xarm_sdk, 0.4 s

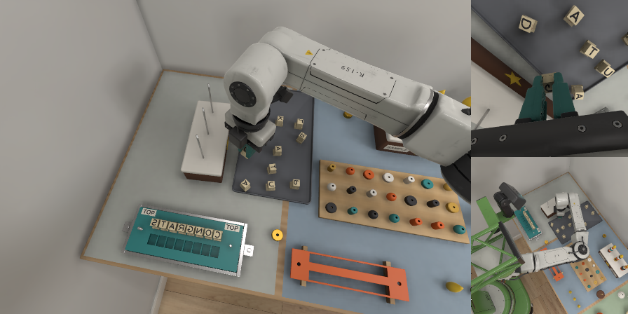R 754 227 876, 0 0 -100, -51 -86 0, 15. Base. Head 11 64. Camera 503 207 1350, 43 8 -90, 19 -98 0
arm.set_servo_cartesian([754.2, 226.6, 875.9, -179.8, 0.0, -30.8])
arm.set_gripper_position(134)
base.move(0.0, 0.0, 0.0)
head.move(10.9, 64.3)

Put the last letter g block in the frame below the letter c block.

arm.set_servo_cartesian([699.6, 236.5, 910.4, -180.0, -0.1, -2.3])
arm.set_gripper_position(71)
base.move(0.0, 0.1, 0.0)
head.move(11.1, 64.2)
